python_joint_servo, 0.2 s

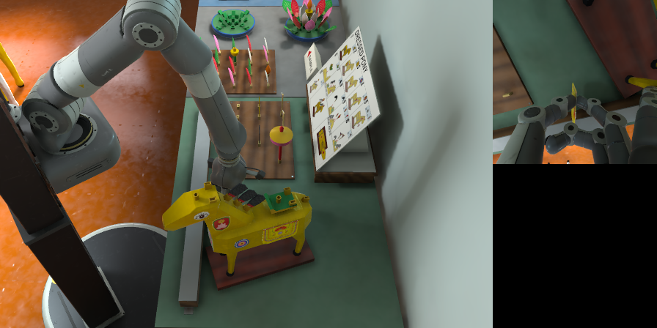R joints 44 42 9 126 -31 17 130, 398 -238 97, 0 0 -100, -81 -58 0, 0, tips 0 -9 174, 30 119 162, 0 10 176, -30 -25 119. Torso joints 825. Base. Camera -23 -949 1266, 35 52 -78, 82 -57 -1
arm.servo_j([0.764, 0.729, 0.165, 2.192, -0.541, 0.289, 2.262])
arm.gripper.move(0.000)
arm.move_thumb(0.000, -0.009, 0.174)
arm.move_index(0.030, 0.119, 0.162)
arm.move_middle(0.000, 0.010, 0.176)
arm.move_ring(-0.030, -0.025, 0.119)
torso.move(0.825)
base.move(0.000, 0.000, 0.000)

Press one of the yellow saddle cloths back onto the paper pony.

arm.servo_j([0.798, 0.728, 0.168, 2.198, -0.551, 0.285, 2.226])
arm.move_thumb(0.000, -0.004, 0.171)
arm.move_index(0.030, 0.126, 0.157)
arm.move_middle(0.000, 0.001, 0.172)
